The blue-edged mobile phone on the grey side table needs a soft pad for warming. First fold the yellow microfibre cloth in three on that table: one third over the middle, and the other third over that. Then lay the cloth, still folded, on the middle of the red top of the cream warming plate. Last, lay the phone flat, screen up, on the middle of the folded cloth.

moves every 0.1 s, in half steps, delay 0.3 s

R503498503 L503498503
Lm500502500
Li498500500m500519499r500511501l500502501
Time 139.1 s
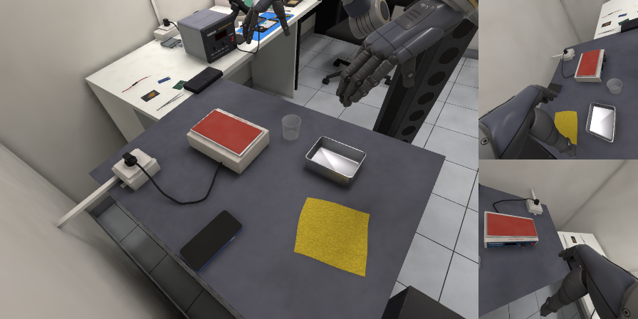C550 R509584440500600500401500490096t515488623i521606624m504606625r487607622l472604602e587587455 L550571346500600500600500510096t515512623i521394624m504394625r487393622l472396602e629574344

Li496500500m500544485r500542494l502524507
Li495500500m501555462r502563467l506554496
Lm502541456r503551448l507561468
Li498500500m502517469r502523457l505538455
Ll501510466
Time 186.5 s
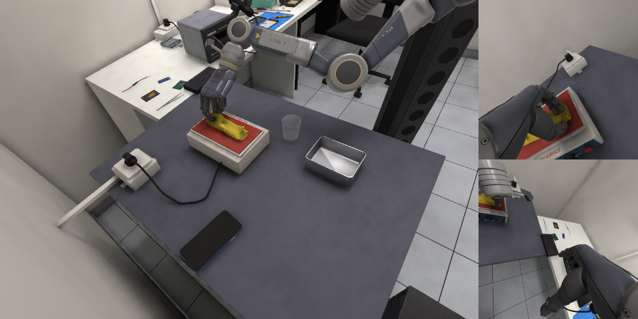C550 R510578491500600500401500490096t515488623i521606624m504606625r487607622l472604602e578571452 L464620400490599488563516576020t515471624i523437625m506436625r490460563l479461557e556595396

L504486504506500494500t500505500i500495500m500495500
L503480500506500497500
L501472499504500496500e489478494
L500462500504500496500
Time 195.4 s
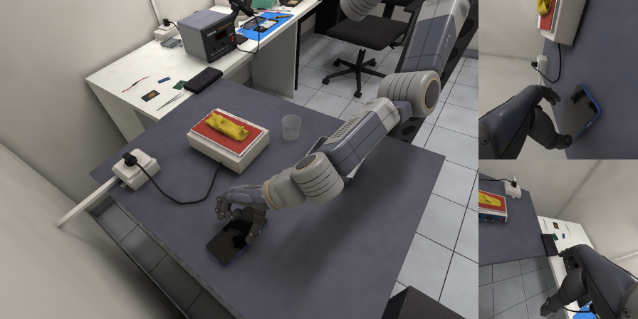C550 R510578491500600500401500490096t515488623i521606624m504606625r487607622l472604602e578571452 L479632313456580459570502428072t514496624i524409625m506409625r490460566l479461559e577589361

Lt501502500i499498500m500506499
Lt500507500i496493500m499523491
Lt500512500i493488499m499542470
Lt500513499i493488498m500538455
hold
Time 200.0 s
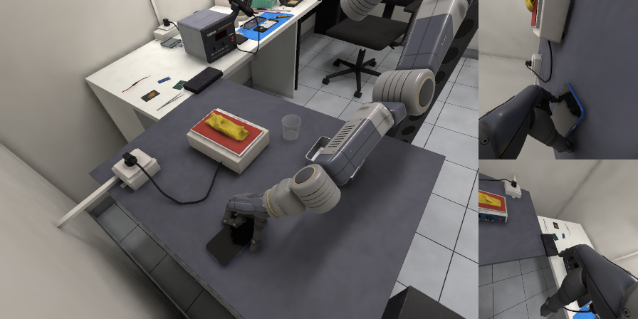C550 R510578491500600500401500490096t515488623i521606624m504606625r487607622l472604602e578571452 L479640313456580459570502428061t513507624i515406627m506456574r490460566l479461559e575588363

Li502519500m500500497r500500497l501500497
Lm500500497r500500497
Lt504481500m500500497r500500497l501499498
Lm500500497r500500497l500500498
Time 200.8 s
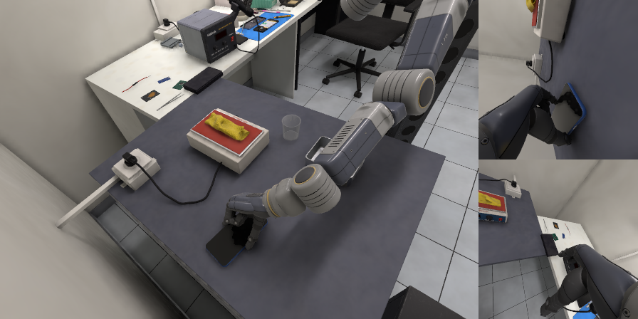C550 R510578491500600500401500490096t515488623i521606624m504606625r487607622l472604602e578571452 L478640313455579459570502428046t512495626i514413628m506456567r490460559l479461554e575588362

hold
Lr499499499l500499499
hold
L504502504
L504494504r500498499l500499500
L506486503
L503476503
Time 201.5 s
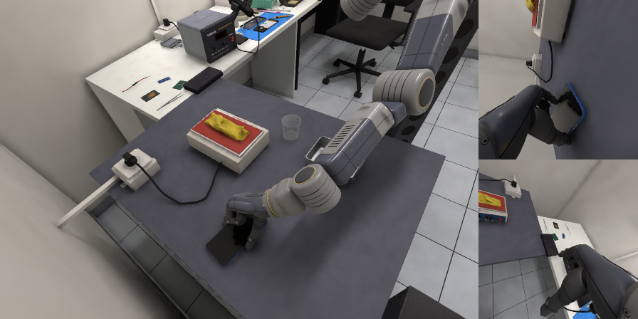C550 R510578491500600500401500490096t515488623i521606624m504606625r487607622l472604602e578571452 L478640313455579459570502428046t512495626i514413628m506455563r490458556l478459551e575588362

L503462503
L503458503t499481499
L503472503
hold
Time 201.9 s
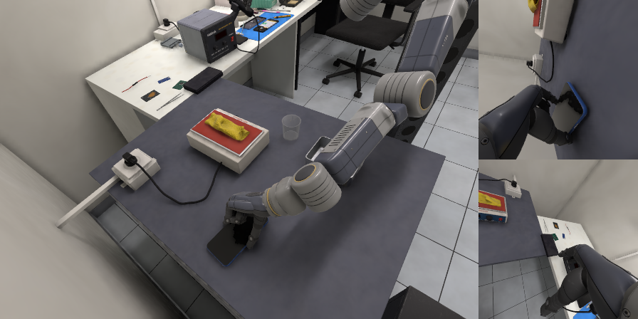C550 R510578491500600500401500490096t515488623i521606624m504606625r487607622l472604602e578571452 L479638313456580459570502428046t515495626i516413628m506455563r490457556l478458551e576589362

Lt500480499i501519499
L503496503
hold
L503492506500498500500
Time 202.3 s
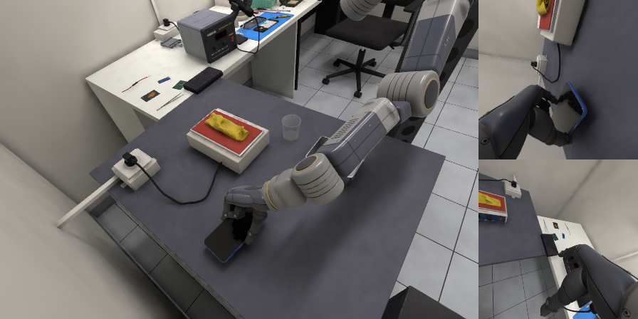C550 R510578491500600500401500490096t515488623i521606624m504606625r487607622l472604602e578571452 L479633313456580459570502428046t514495626i516413628m506455563r490457556l478458551e577589361

L502470510500494500500
L500442517500488500500e521510493
L500420528500482500500
L499412538500476500500
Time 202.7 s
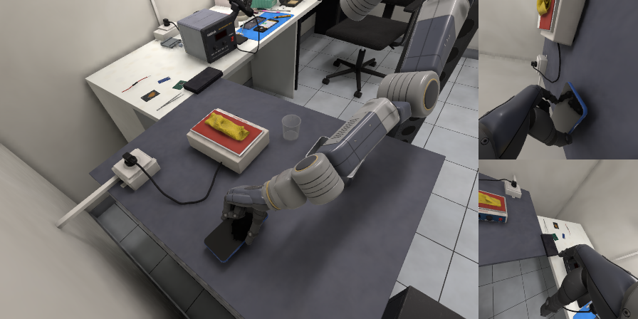C550 R510578491500600500401500490096t515488623i521606624m504606625r487607622l472604602e578571452 L479632313456580459570502429046t514495626i516413627m506455563r490457556l478458551e577589361

L496426547500470500500
L495450557500466500500
L492470562500464500500
L492484562500464500500
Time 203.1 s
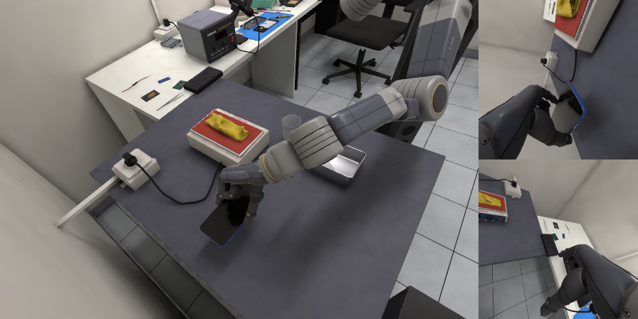C550 R510578491500600500401500490096t515488623i521606624m504606625r487607622l472604602e578571452 L478617318462580453579502439046t514495626i516413627m506455563r490457556l478458551e582592360

L494492561501464501500
L494494561501464501500
L494494561500464500500
L494496561499462501500
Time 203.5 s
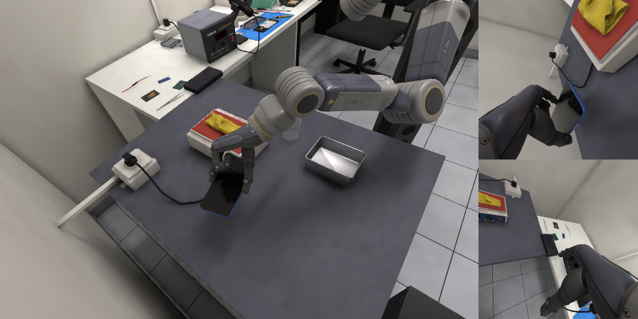C550 R510578491500600500401500490096t515488623i521606624m504606625r487607622l472604602e578571452 L477610330476580445592501462046t514495626i516413627m506455563r490457556l478458551e582596363

L494496561499462501500
L494494561500464500500
L494494561500464500500e455482529
L492496559500464500500
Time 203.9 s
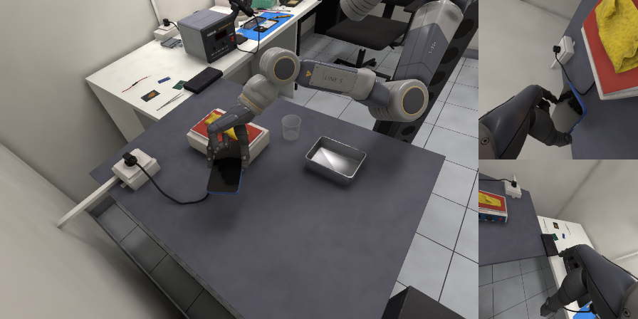C550 R510578491500600500401500490096t515488623i521606624m504606625r487607622l472604602e578571452 L476609343492580440599502489046t514495626i516413627m506455563r490457556l478458551e576599369

L494496558500464500500
L495494559500464500500
L495494559500464500500
L492496559500464500500
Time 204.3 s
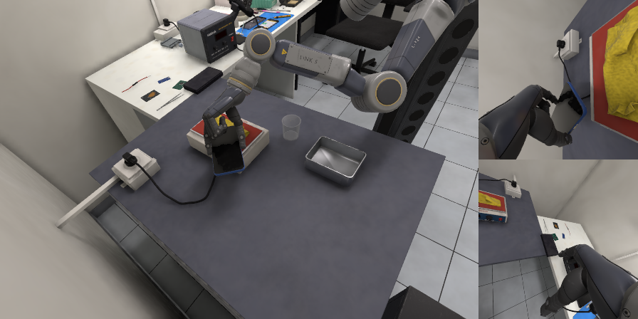C550 R510578491500600500401500490096t515488623i521606624m504606625r487607622l472604602e578571452 L475609356509580441599502517046t514495626i516413627m506455563r490457556l478458551e567596376

L492496559500464500500
L495496559500464500500
L495496557500464500500
L494500555500464500500
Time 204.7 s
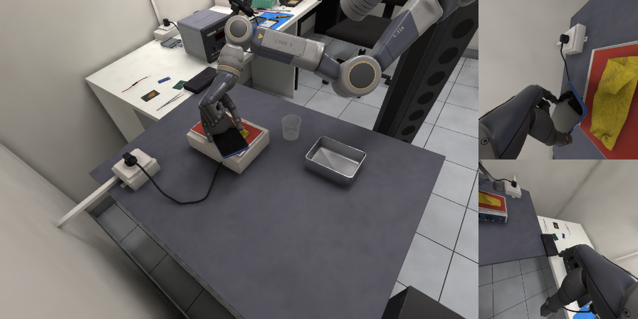C550 R510578491500600500401500490096t515488623i521606624m504606625r487607622l472604602e578571452 L473609369525580445590502544046t514495626i516413627m506455563r490457556l478458551e556590387

L494510552500468500500
L496522547500474500500
L502528530500484500500
L503528511500492500500
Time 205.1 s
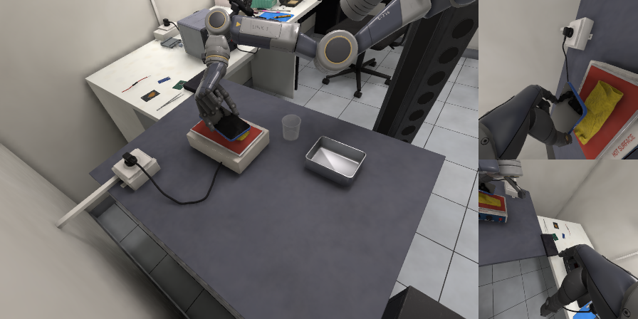C550 R510578491500600500401500490096t515488623i521606624m504606625r487607622l472604602e578571452 L472609382539580455574502567046t514495626i516413627m506455563r490457556l478458551e546581402

L504522501
L504514499
L503512500
L504512501
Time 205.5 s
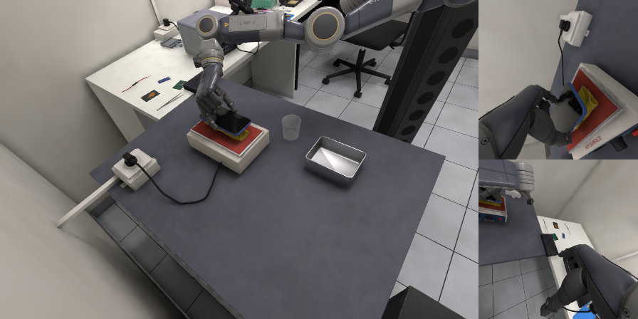C550 R510578491500600500401500490096t515488623i521606624m504606625r487607622l472604602e578571452 L471615389546580461564502577046t514495626i516413627m506455563r490457556l478458551e543573414

L506510503
L506510500
hold
L504500501
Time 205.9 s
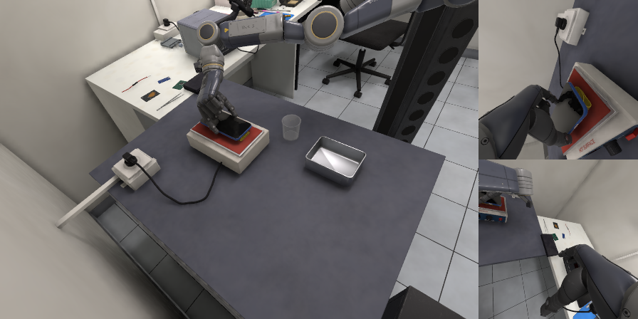C550 R510578491500600500401500490096t515488623i521606624m504606625r487607622l472604602e578571452 L471619389546580461564502577046t514495626i516413627m506455563r490457556l478458551e543574415

hold
hold
hold
hold
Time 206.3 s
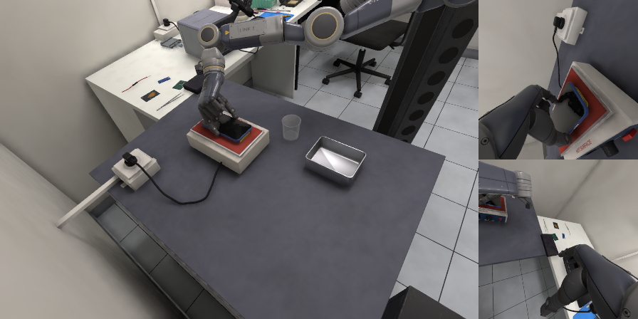C550 R510578491500600500401500490096t515488623i521606624m504606625r487607622l472604602e578571452 L471620389545580461564502577046t513495626i516413627m506455563r490457556l478458551e543574415

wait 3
Lt500484500i501515500
Lt500495500i500505500
L504496501t500501500i500499500
L504484501t500502500i500499500
L504468501t500499500i500501500
L506452500t500501500i500499500m500500501
L510442501503502503500t501507500i500493500m500501505r500501502l500500503
L520442503507504507500t501509500i499490499m500502507r500502506l500501504
L531450502511504511500t501507499i499491498m500502508r500502504
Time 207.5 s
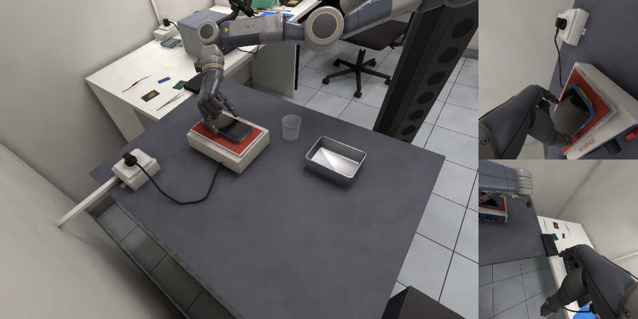C550 R510578491500600500401500490096t515488623i521606624m504606625r487607622l472604602e578571452 L471617389545580461564502577048t513497626i516411627m506455563r490457556l478458551e543574414

L537452505514504514500t501504499m500500506r500502506l501502505
L544456507519506518500i500497499m500499504r500501505e525536446
L552460509523508522500
L557462508526510522500r500500502l500500502
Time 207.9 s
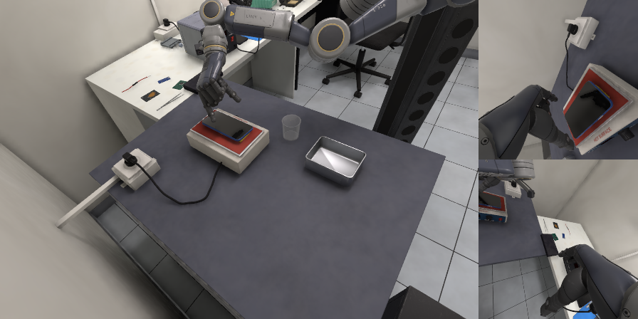C550 R510578491500600500401500490096t515488623i521606624m504606625r487607622l472604602e578571452 L475605389540584464566501575060t514505625i515403626m506457570r490459560l478459555e545579405

L554462511526510522500i500496499m500500501r500500501e531552497
L551464511526510522500r500500501e525564549
L550468509521508521500e519558575
L550470507520506520500e515542573
